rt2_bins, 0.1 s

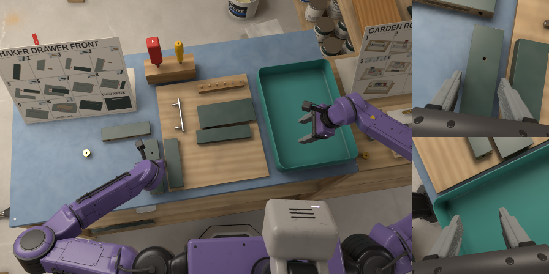R 472 -207 1005, 5 37 -93, 99 -14 0, 60. L 413 305 884, 42 5 -91, 13 -99 0, 60. Base. Camera 86 125 2066, 33 -1 -94, -4 -100 0

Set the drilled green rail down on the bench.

0 128 128 128 128 128 128 92 128 128 131 128 128 128 91 128 128 128
